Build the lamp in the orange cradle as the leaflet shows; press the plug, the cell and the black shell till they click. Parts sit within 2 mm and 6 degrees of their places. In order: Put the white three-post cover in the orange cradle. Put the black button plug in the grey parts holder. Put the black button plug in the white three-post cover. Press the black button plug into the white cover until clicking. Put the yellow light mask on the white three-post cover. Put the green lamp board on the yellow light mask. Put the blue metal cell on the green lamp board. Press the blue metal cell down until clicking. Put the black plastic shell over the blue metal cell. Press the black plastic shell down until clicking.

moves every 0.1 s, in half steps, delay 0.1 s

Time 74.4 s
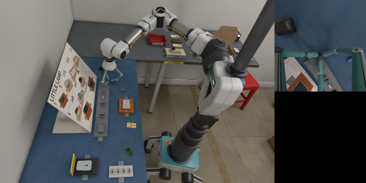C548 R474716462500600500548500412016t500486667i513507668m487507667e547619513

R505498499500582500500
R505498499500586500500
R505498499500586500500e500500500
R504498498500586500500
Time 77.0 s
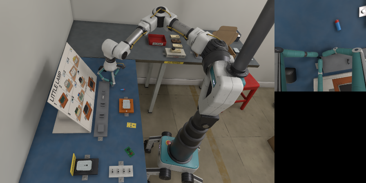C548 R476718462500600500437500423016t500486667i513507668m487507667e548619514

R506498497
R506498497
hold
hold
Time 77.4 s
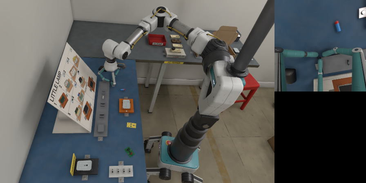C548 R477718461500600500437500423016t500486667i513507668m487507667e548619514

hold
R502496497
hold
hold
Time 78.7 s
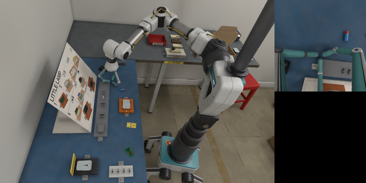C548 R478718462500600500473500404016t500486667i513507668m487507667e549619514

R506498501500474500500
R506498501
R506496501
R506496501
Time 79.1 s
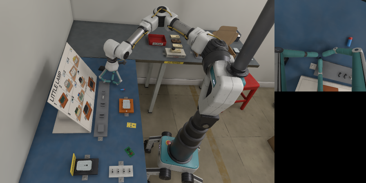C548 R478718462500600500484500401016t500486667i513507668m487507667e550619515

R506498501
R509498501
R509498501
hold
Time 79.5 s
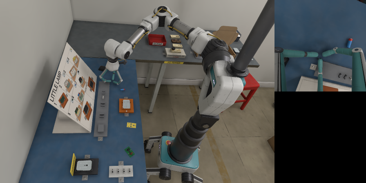C548 R480718463500600500484500401016t500486667i513507668m487507667e550619516

R506498501
R506498501
hold
Rm500500501
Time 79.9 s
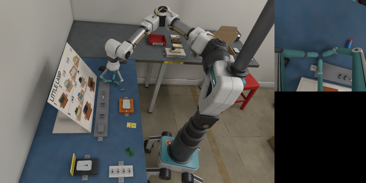C548 R480718463500600500484500401016t500486667i513507668m488507667e551619516

hold
hold
R504496498
hold
R505498499
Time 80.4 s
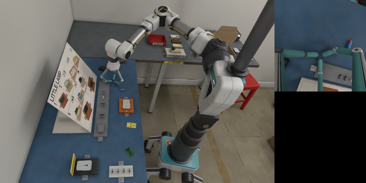C548 R481718463500600500484500401016t500486667i513507668m488507668e551619516

R503500499
R504502500
R504500500
R506498501
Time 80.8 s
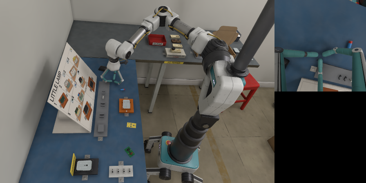C548 R481719464500600500484500401016t500486667i513507668m488507668e552619517

R506498501
hold
hold
hold
R504494498t500497501i502502500m498501500
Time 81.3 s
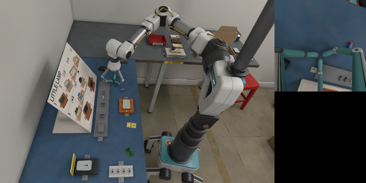C548 R482719464500600500484500401016t500485667i513507668m487507668e552619517

R502492497t500493501i506504500m494504500
R502488497500504500500t500493500
R499488497500512500500
R498490496500528500500
R495494497502546501500
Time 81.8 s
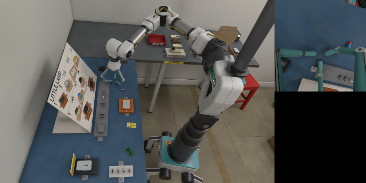C548 R481717464500600500480500402030t500478667i518511668m482511668e552619517

R494496494502562501500e492496493
R492498493500572500500
R491498492500574500500
R490498494500574500500
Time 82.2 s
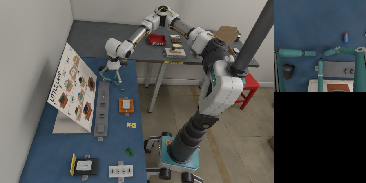C548 R480717464500600500448500415030t500478667i518511668m482511668e551618516

R491498495500566500500
R494496494500554500500
R496496495500540500500
R498496496500526500500
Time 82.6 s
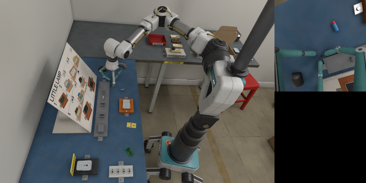C548 R479717463500600500421500438030t500478667i518511668m482511668e550619515

hold
R501498498500506500500
hold
hold
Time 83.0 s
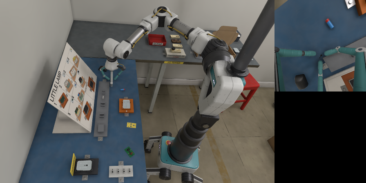C548 R478717463501600500416500446030t500478667i518511668m482511668e550619515

hold
R501502498
R504506498501500503500
R504508498
R504508498
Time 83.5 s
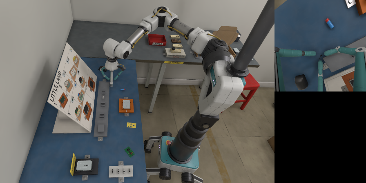C548 R478718463500600500416500446030t500478667i518511668m482511668e550620515

R507506500e498496499
R510502499e504500505
R514500499e506498506
R516498500
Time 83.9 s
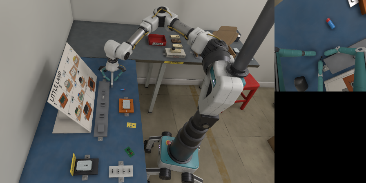C548 R479719463499600500416500446030t500478667i518511668m482511668e550620516

R519498499
R518496497
R517498494
R516498493
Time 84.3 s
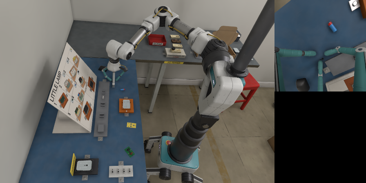C548 R482719463499600500416499446030t500478667i518511668m482511668e552619517

R514498492
R514498492
R509498492
hold
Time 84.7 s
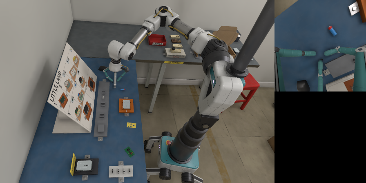C548 R484719462499600500416499446030t500478667i518511668m482511668e553619518

hold
hold
hold
hold
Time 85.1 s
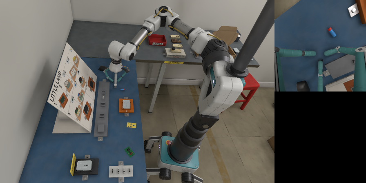C548 R484719462499600500416500446030t500478667i518511668m482511668e552620517

R506496497
R510496494
R516496493
R517496491
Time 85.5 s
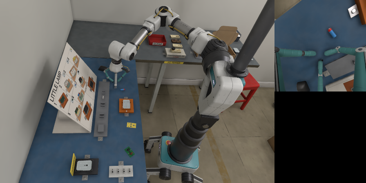C548 R485719461499600500416500446030t500478667i518511668m482511668e553619518

R513496494
R506492497
R501492498
hold
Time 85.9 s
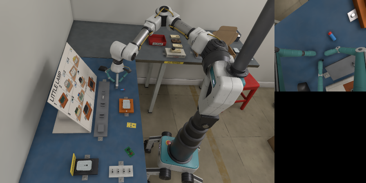C548 R487719461499600500416500446030t500478667i518511668m482511668e554619518

hold
R501498498
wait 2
R501492498500496500500t500505500i495497500m504497500
R498486499500488500500
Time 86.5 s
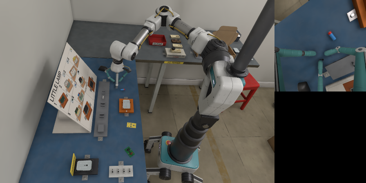C548 R486718461499600500417500445025t500481667i516509668m483510668e553619518

R496482500500468500500t500505500m504497500
R493484500500448500500t500501500i498499499m502499499
R490486501500430500500t500502499i498499498m502499498e494490494
R489488503500418500500i499499499m501499499
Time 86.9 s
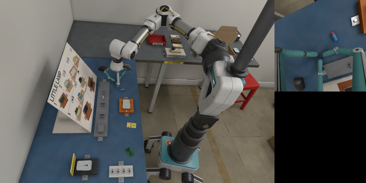C548 R485716461500600500432500427019t500484667i513508667m486508667e553618518

R489488503502414501500i498499499m502499499
R490488501502414501500m501499500
R490490501500424500500
R491490499500436500500t500500501i501500501m500500501
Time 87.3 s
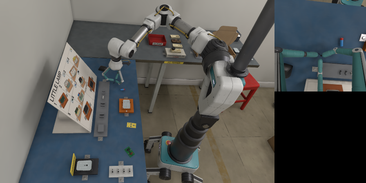C548 R483715462500600500473500404015t500485666i511507666m488507666e553617517

R495494501500454500500t500501500i499499500m501500500
R497494501502468501500
Rt500500501i501501501m500500501
Rt500500501
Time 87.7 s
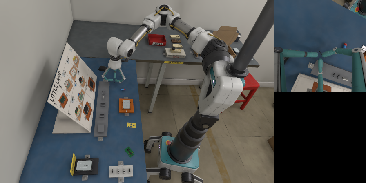C548 R482714462500600500495500400014t500486667i511506667m488507667e552618517

R502496497500498500500
hold
hold
R501498498
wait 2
R499506497500498500500e497500498
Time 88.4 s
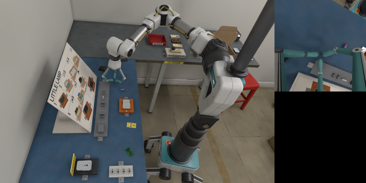C548 R482714462500600500496500400016t500486668i513507668m488507668e552618517

R498514496e492500493
R498522496500496500500e491506492
R498526496e495516497
R502524497e495516497
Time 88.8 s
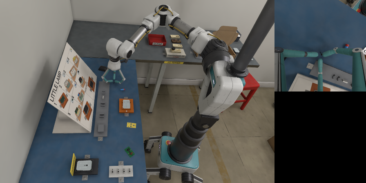C548 R482717462500600500498500400016t500486668i513507668m488507668e551618516

R501520498
hold
hold
hold
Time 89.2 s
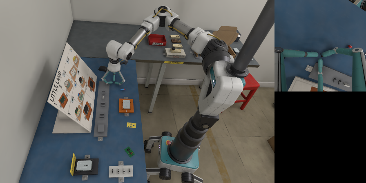C548 R481720462499600500498500400016t500486667i513507668m488507668e551619516

Rt500505500i496497500m504498500
hold
Ri495497500m504497500
Rt500504501i495498500m504497500
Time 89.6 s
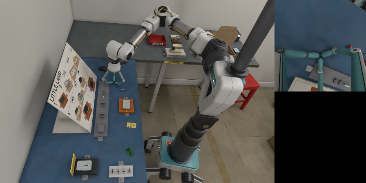C548 R481720462499600500498500400006t500491667i509505668m492505667e551619516

Rt500504501i495498500m504497500
Rt500504501i499500500m500501500
Rt500499500i498500499m502500499
Rt500500499i497499498m503499498
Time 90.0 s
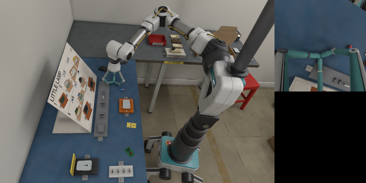C548 R481720462500600500498500400002t500494667i508504668m492504668e551619516

hold
hold
hold
hold
R504498498
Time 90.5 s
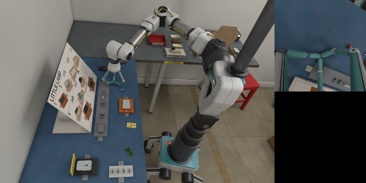C548 R481720462499600500498500400002t500494667i508503667m492504667e551619516

R504490498
R503480499
R501464498
R501458498
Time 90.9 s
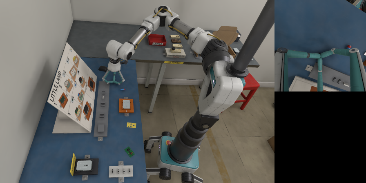C548 R482718462500600500498500400001t500494667i507503667m493503667e551618517

R501460498
R501470498
hold
hold
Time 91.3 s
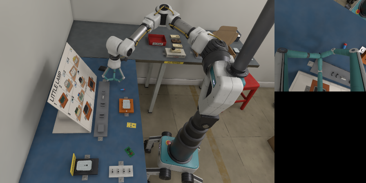C548 R481712462500600500498500400001t500494667i507503667m493503667e552616517

hold
hold
R504506498
R506514497
R511526497
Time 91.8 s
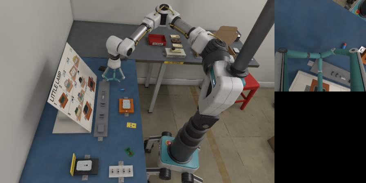C548 R482713462500600500498500400001t500494667i507503667m493503667e552617517

R513532498503500499500
R510530499
R506522497
R504512498500500500500
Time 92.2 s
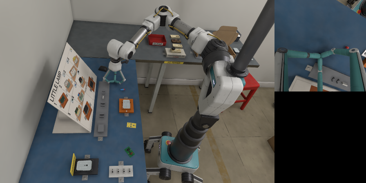C548 R483718462500600501498501400001t500494667i507503667m493503667e552619517

hold
R501500498
hold
hold
Ri498500499m502500499
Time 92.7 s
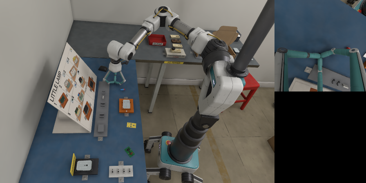C548 R483719462500600500498500400001t500494667i507503667m493503667e552620517

Rt500496501i501502500m499502500
Rt500492501i505503500m495504500
Rt500492501i506504500m494504500
hold
hold
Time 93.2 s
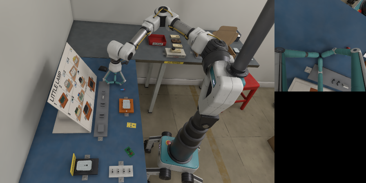C548 R483719462500600500498500400014t500486668i512507667m488507667e552620517

hold
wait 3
R501498498500506500500
R502498501500514500500
R501498503500522500500e500498500
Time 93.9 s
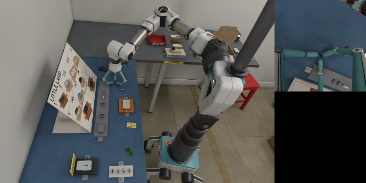C548 R483719462500600500496500400017t500485668i513508667m487508667e552620517

R501500503500528500500
R501498503500526500500
hold
hold
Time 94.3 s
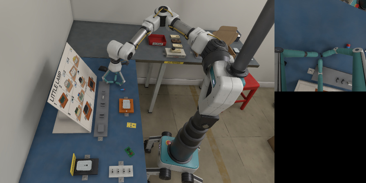C548 R483719463500600500482500402017t500486668i513508667m487508667e552619517

hold
hold
R502500497t500503500i498499500m502499500
Rt500505500i496497500m504498500
Rt500505500
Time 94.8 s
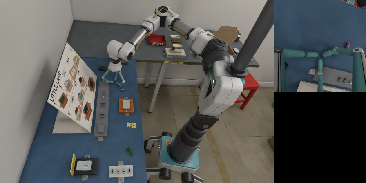C548 R483720463500600500480500402014t500487667i512507667m488507667e552619517

R501500498t500505500i496497500m504498500
Rt500505500i496498500m504497500
Rt500505500i496498500m504497500
Rt500504500i499500500m500499500
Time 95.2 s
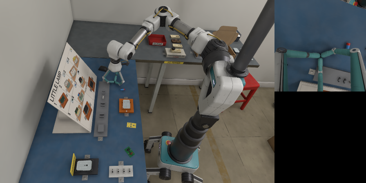C548 R483720463500600500481500402003t500494667i508504668m492504667e552619517

Rt500500499i498499499m502499499
R503494499
R503486499
R503472499
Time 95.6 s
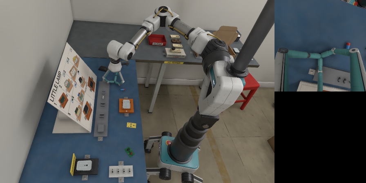C548 R483720463501600500481500402002t500495666i507503668m492504667e552619517

R502460497i498499499
R502458497
R500464496
R501476498
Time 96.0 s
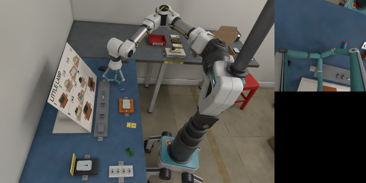C548 R483714463500600500481500402002t500494666i507503668m493504667e553617518

hold
hold
hold
hold
